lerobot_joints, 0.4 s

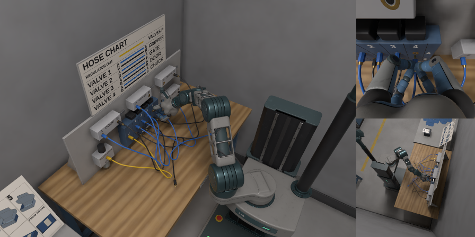R joints 47 87 34 90 -30 18 111, -91 -637 150, 0 -69 -72, -71 51 -49, 6, tips 0 -11 152, 5 0 149, 0 14 154, -16 0 155. Torso joints 577. Base. Camera 788 41 1146, -62 -39 -69, -54 84 1
{"j1.pos": 46.7, "j2.pos": 86.5, "j3.pos": 34.2, "j4.pos": 90.2, "j5.pos": -29.8, "j6.pos": 18.1, "j7.pos": 111.0, "grip.pos": 4, "thumb_x.pos": 0.0, "thumb_y.pos": -11.2, "thumb_z.pos": 152.0, "index_x.pos": 5.2, "index_y.pos": 0.0, "index_z.pos": 149.1, "middle_x.pos": 0.0, "middle_y.pos": 14.3, "middle_z.pos": 153.9, "ring_x.pos": -16.1, "ring_y.pos": 0.0, "ring_z.pos": 154.8, "t1.pos": 577.3, "forward.pos": 0.0, "left.pos": 0.0, "turn_left.pos": 0.0}

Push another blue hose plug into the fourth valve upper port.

{"j1.pos": 46.3, "j2.pos": 86.5, "j3.pos": 34.4, "j4.pos": 90.2, "j5.pos": -29.4, "j6.pos": 16.6, "j7.pos": 111.9, "grip.pos": 0, "thumb_x.pos": 0.0, "thumb_y.pos": 1.6, "thumb_z.pos": 144.4, "index_x.pos": -12.7, "index_y.pos": 0.0, "index_z.pos": 136.1, "middle_x.pos": 0.0, "middle_y.pos": -14.6, "middle_z.pos": 133.8, "ring_x.pos": 14.8, "ring_y.pos": 0.0, "ring_z.pos": 133.6, "t1.pos": 577.4, "forward.pos": 0.0, "left.pos": 0.0, "turn_left.pos": 0.0}
